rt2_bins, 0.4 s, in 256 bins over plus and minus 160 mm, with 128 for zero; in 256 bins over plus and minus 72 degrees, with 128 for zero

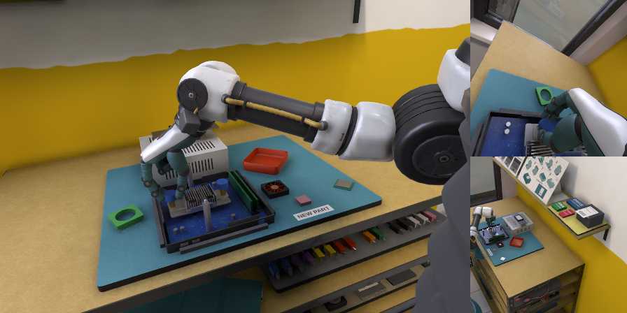R 502 -296 69, 0 -1 -100, 99 16 0, 17, tips 16 29 124, 24 61 125, 6 62 125, -10 43 56, -22 41 51. Base. Camera 233 118 356, 28 -86 -42, -96 -27 -7

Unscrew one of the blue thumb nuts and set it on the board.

0 128 128 128 128 128 210 249 128 128 128 128 128 128 128 128 128 128 128 128 128 128 128 128 128 128
